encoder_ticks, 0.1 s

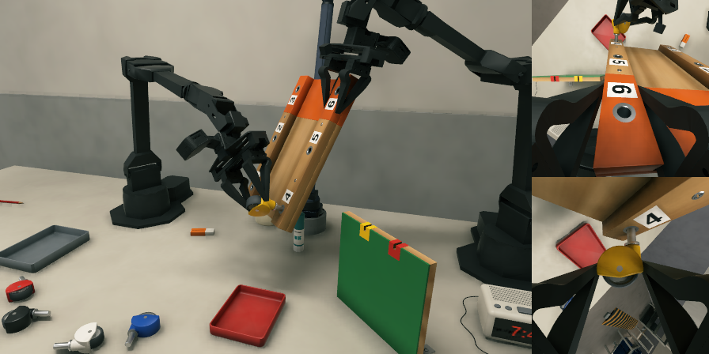R joints 61 8 94 -11 38 94, 336 -20 203, 42 51 -75, 30 70 65, 46. L joints 66 7 54 -3 104 -163, 237 99 366, 15 -21 -97, -75 -66 2, 37. Camera 945 216 469, -89 -32 -32, -33 94 -1
2743,2138,3116,1923,2477,3122,46,2800,2132,2658,2010,3236,189,37

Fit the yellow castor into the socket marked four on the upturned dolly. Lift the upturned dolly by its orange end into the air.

2743,2138,3116,1923,2477,3122,36,2800,2132,2658,2010,3236,189,25
